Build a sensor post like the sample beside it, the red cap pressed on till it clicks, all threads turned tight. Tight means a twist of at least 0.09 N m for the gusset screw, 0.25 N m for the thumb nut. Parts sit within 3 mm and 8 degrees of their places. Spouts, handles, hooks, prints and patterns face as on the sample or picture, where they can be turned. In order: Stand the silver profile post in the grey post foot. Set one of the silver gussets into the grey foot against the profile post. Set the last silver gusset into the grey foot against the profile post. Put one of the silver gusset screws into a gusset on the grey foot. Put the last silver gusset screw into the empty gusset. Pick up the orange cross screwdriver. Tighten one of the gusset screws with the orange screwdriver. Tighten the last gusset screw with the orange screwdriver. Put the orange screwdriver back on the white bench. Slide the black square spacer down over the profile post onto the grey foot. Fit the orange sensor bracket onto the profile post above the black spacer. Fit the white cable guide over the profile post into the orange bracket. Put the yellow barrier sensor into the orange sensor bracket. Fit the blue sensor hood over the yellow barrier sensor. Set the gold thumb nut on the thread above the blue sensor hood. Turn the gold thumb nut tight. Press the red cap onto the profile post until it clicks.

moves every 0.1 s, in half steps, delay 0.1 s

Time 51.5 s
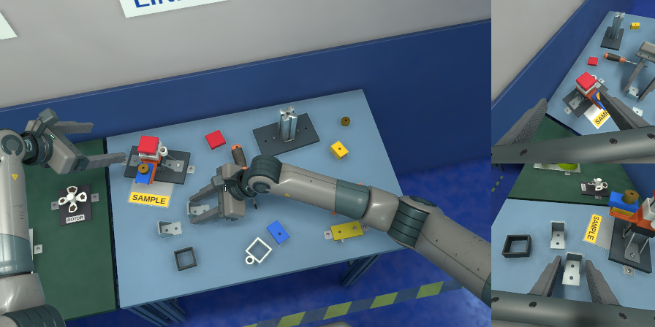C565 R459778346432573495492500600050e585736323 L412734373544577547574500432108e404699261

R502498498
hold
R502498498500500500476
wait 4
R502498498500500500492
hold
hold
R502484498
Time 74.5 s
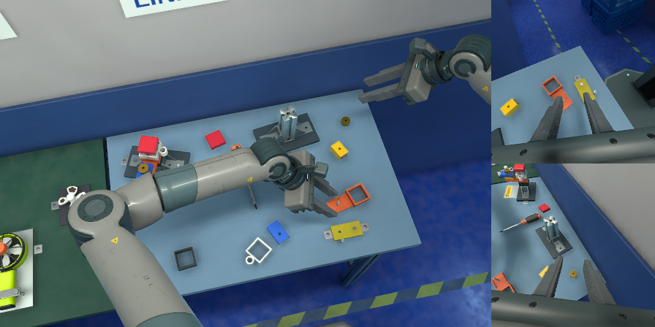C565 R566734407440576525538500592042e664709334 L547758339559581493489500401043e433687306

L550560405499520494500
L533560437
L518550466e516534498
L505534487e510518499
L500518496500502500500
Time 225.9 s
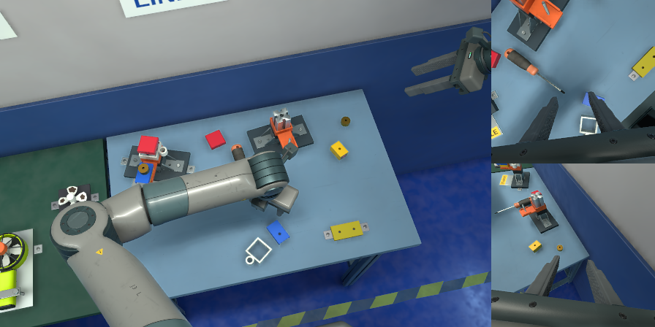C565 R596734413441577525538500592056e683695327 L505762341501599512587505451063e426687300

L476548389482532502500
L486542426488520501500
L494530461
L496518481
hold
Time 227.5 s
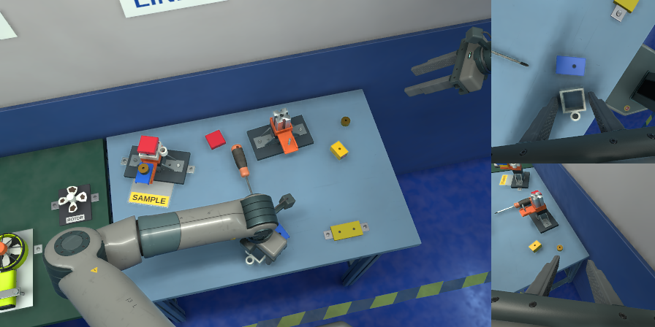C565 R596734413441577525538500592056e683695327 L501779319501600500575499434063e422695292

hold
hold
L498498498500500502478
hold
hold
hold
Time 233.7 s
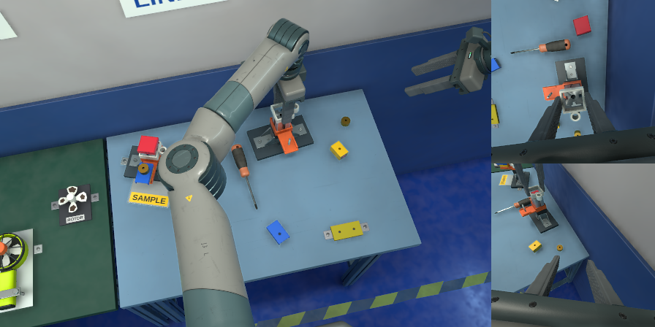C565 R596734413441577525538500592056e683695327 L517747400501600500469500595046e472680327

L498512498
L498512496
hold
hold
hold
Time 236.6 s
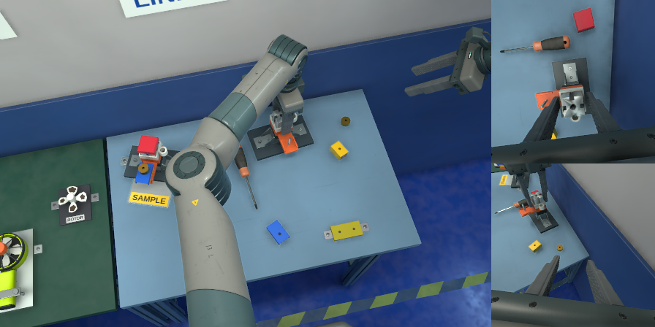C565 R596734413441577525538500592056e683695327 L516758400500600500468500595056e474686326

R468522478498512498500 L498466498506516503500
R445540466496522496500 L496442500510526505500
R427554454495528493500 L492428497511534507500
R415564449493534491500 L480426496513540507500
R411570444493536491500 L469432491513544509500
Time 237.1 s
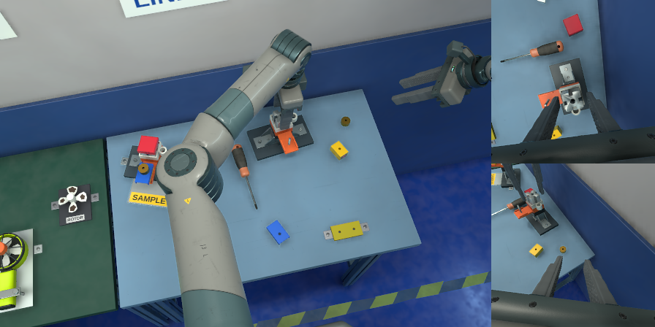C565 R587741409446579530549501587044e682697327 L516750401497600505482494598056e470683326

R409572444493536491500 L451446485513544509500
R410570442493536491500 L440458479513546509500
R410570442493538491500 L426470474513546509500
R410570442493538491500 L419478471513544509500
R409570444495538491500 L415482469513544509500
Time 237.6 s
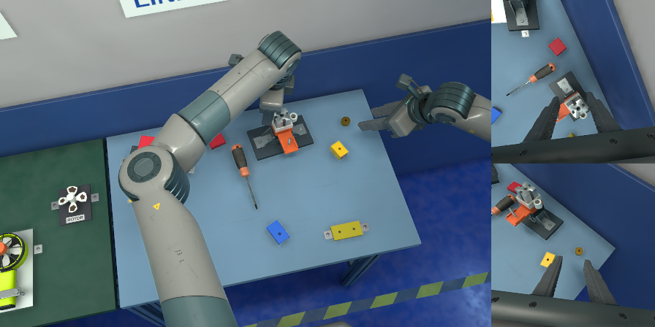C565 R570756398460584537569501572044e672708330 L505741398494598516514485598056e456677322

R415568445495536493500 L413484468513544507500
R436560459496526496500 L413484468513546507500
R461548474498516496500 L413484469513544509500
R483530488498508498500 L415486467513544509500
R493516493 L417486469515544510500
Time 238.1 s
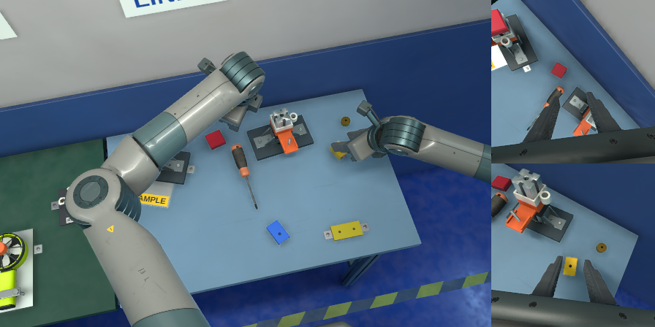C565 R556768390471586541582500557044e655720331 L488738392495596527544478587056e437676311

L415486469515546510500
R498502496 L417486469513544509500
L429486472511538507500
L444488478510530505500
L465492486
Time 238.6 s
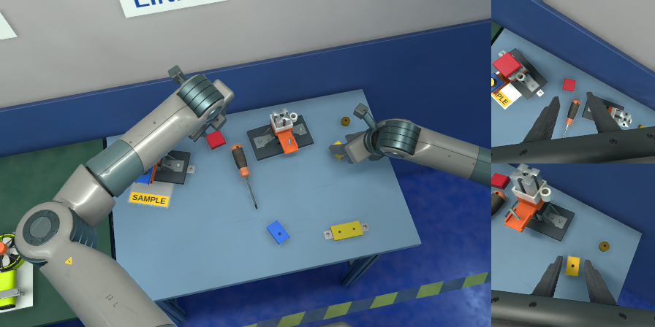C565 R556770389472587541582500557044e654721331 L472735386499593537568474568056e420675297

hold
hold
L500498498500502502500
R502498498
hold
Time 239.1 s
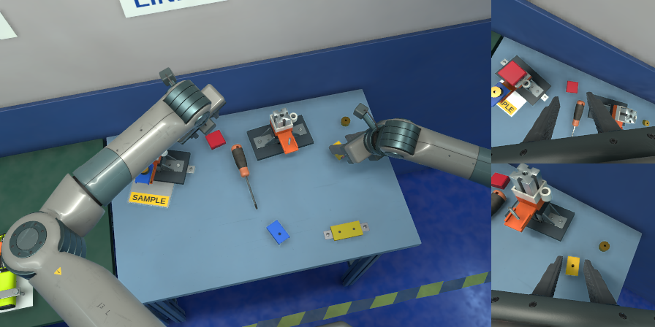C565 R556770389472587541582500557044e654721331 L469735386500592539573473563056e416675292

hold
hold
R502498498 L502498498
R504498498 L504498498
hold
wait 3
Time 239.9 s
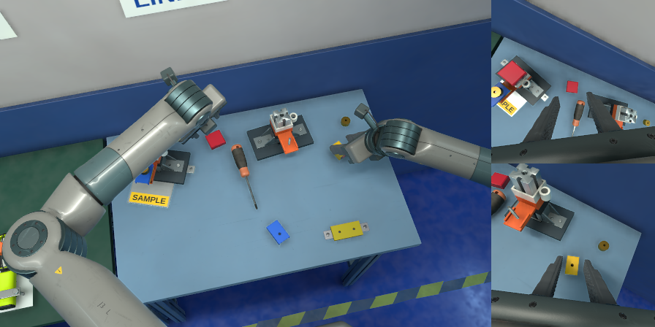C565 R556770389472587541582500557044e654721331 L469735386499592539573474563056e416674292

R500516500
R500534500
R500546500
R500542500
R500530498
hold
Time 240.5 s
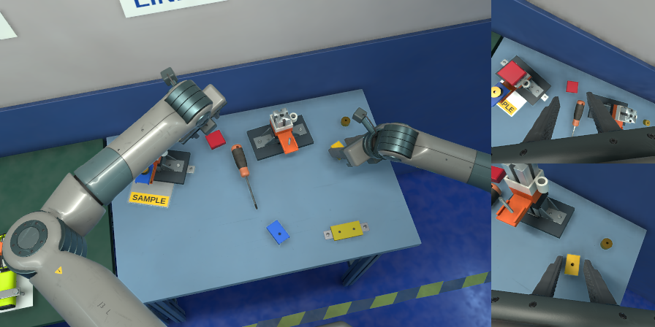C565 R556776389472587541582500557044e654724329 L469735386500592539573474563056e416674292

hold
hold
hold
R500498498502500500478
hold
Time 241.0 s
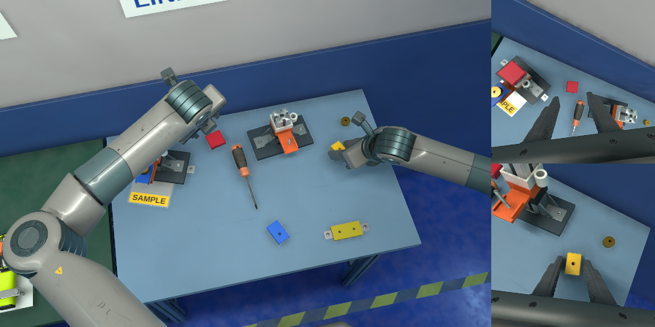C565 R556778389472587541582500557044e654725329 L469735386500592539573474563056e416674292

hold
R502498498500500500500
hold
R502498500500500500494
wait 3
R500484498
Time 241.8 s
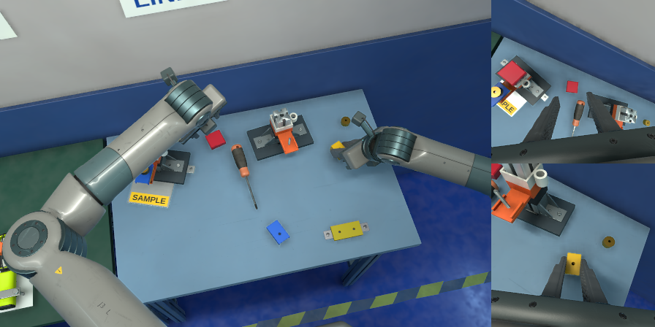C565 R556778389472586541582500557027e654725328 L469735386500592539573474563056e416674292

R500466498
R498440498
R492422497500502500500
R466412494500508500500
R434410493500514500500
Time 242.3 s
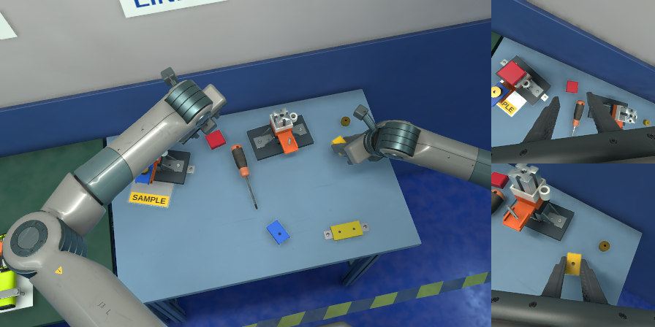C565 R556769389472586542583500556027e654722330 L469735386499592539573474563056e416674292

R403414490502522500500
R385418488502526500500
R375422486504530500500e346484546
R375426487504530502500e352458550
R391444486504526502500e376444547 L502496496
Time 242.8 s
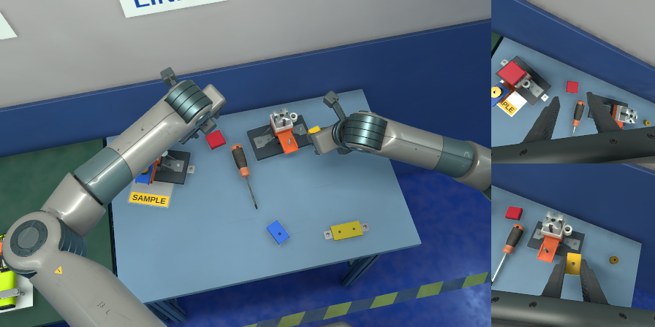C565 R536753388478586546590500543027e633720339 L469735386499592539573474563056e416674292

R415466489502520502500e405444538
R447486492502514502500e441462524
R472494495 Le504498504
hold
R498498498500500500500
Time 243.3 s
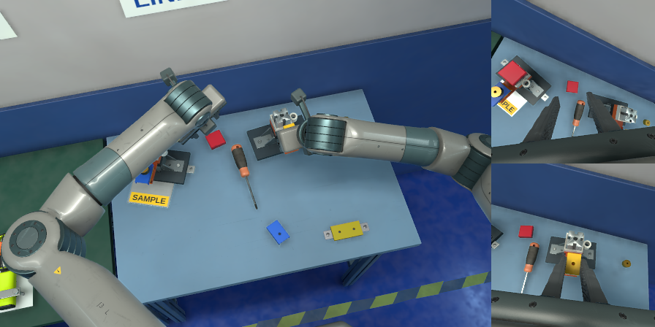C565 R521748386484585550595500531027e615711346 L469735385500592539573474563056e416674292

hold
hold
hold
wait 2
R502502498
R502506500
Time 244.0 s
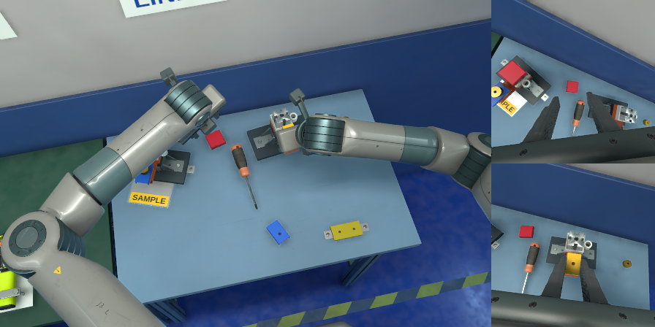C565 R521748386484585550595500532027e614711346 L469735385500592539573474563056e416674292

R502510500
R502512500
R504512498502502500500
R504512498
R504512498
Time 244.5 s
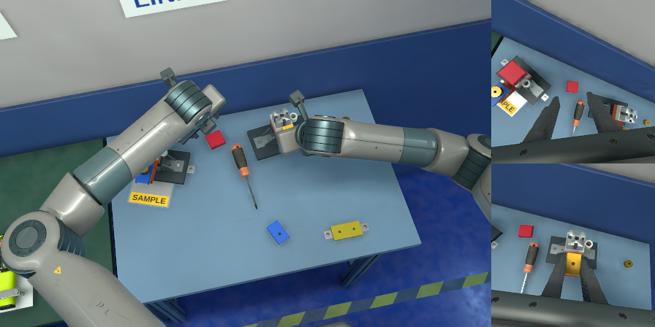C565 R521750387484585550595500531027e614712346 L469735385500592539573474563056e416674292

R502514498
R502514498
R502514498
R502512500
R502512500
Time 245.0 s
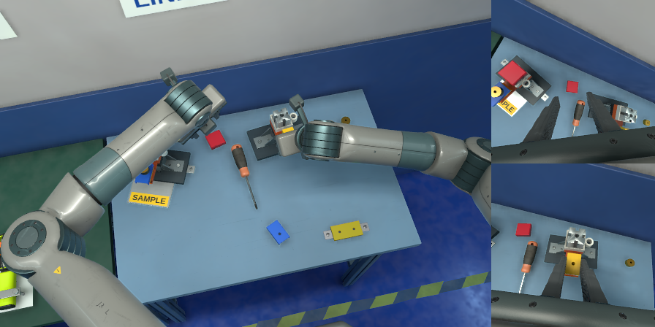C565 R521753387484585551595499531027e615713345 L469735385500592539573474563056e416674292

R502512498
R502512498
R502512498
R502512498
R502514498
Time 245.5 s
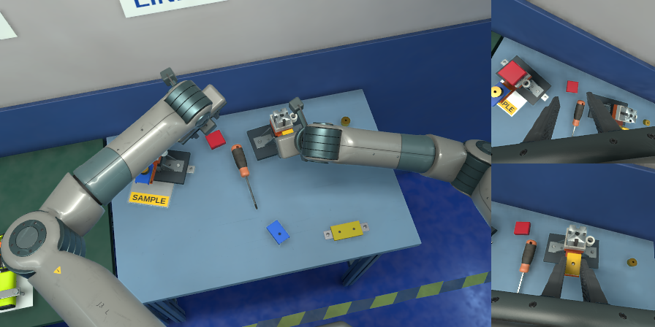C565 R521756387484585551595499531027e615714344 L469735385500592539573474563056e416674292

R502514498
R502512498
R502512500
R502512500
R502512500
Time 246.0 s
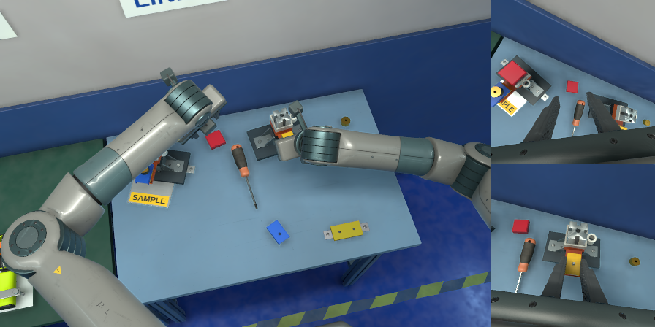C565 R521759387484585551595500531027e615716343 L469735385500592539573474563056e416674292

hold
hold
hold
R502502498498500500510
hold
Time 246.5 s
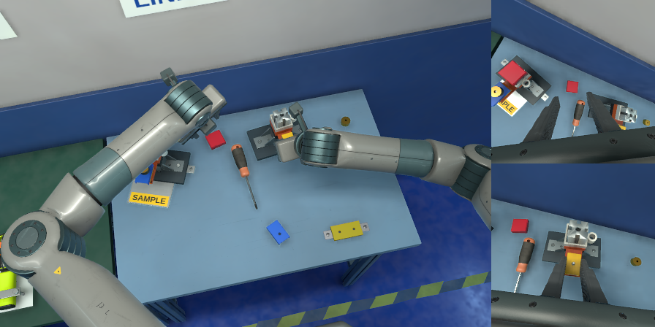C565 R521760387484584551595500531027e615717343 L469735385500592539573474563056e416674292

hold
hold
hold
hold
R500482498500500500512 L502492500502506500500
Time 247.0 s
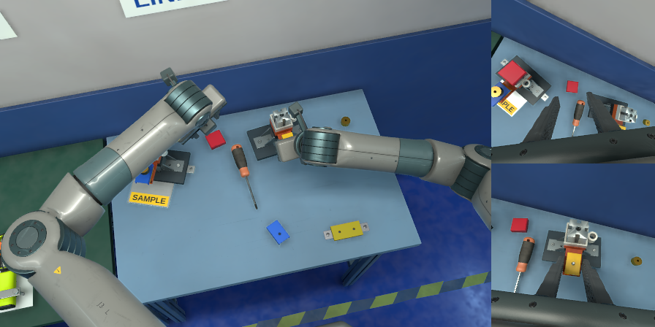C565 R521760387484585550595500531037e615717343 L469735385500592539573474563056e416674292

R500464496 L502486500506514503500
R500438486498498500500 L502478500510526505500
R497428470492496497500e489452527 L502474500511536507500
R493452437485490492500e485450529 L498474500513542509500
R488488404475486487500e474468517 L494480497515544510500
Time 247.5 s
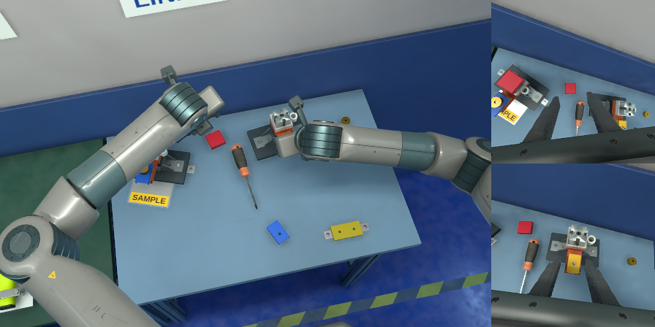C565 R520752384484586548595500532049e614713345 L469732386503590543582473551056e414673290

R487526382469482485500e468496503 L488488497515544510500
R484546372467482484500e464500498 L482496496515544510500
R486556370466480482500e464498498 L479500494513544509500
R486556368466480482500e460504494 L477502493515546510500
R488556368466480482500 L477502493515546510500
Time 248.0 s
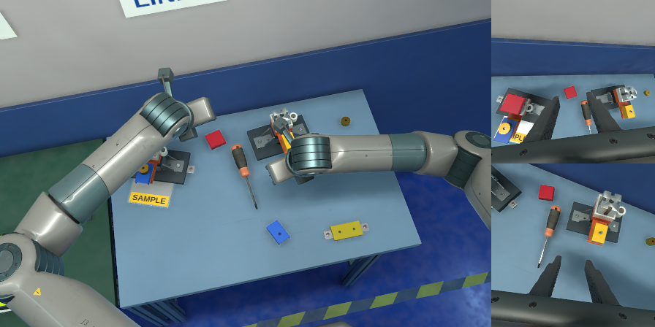C565 R517758361489595528590498544049e609709347 L466731385511586549595476521056e409673283

R486556368465480484500 L477504493515544508500
R486556370465482484500e453512487 L477504493515544508500
R487556376467482484500e453508489 L477506493515544510500
R492550407475486487500 L477504493515544510500
R496542439 L477504493515544510500
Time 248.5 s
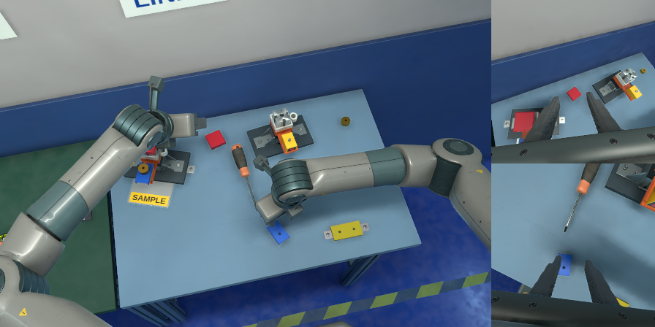C565 R514769336498600505583499555049e600712344 L461732384522582553597481488056e405674275

R501528472490496497500 L477504491515546510500
R501516488 L479504492513544509500e490502479
L481504492511538509500
L485502494509530507500
L490500495508520505500
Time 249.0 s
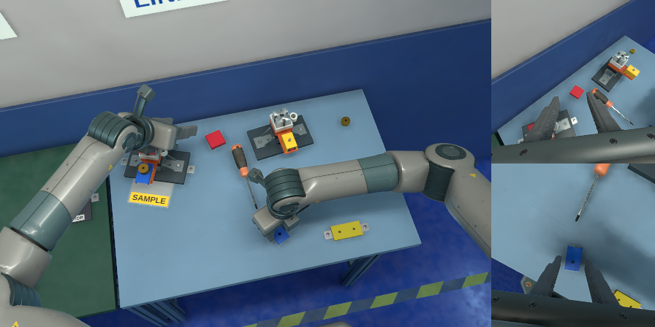C565 R513774331500600500582500558049e597714342 L456733383533579552591489459056e402675269

R502498498
hold
hold
hold
hold
R502512498
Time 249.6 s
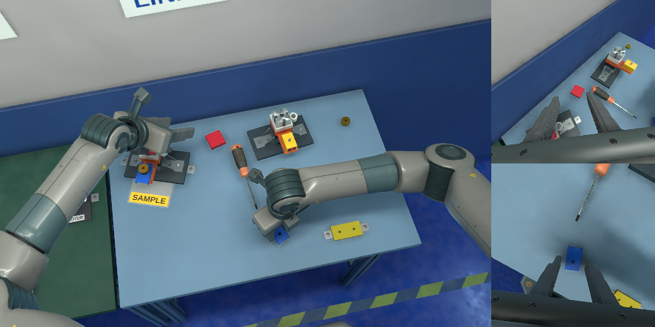C565 R513774331500600499582500558049e597715342 L455734383535578552588492453056e401675268

R502524500502500500500
R502534500
R502532500
R502522498
hold
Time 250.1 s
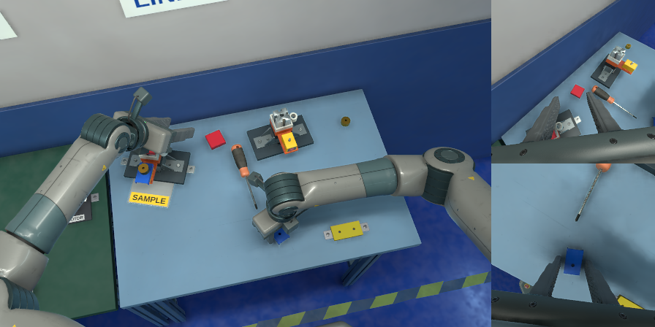C565 R513779331500600500582500558049e598716341 L455734383535578552588491453056e401675268

hold
hold
hold
R502500498500500500480
hold
hold
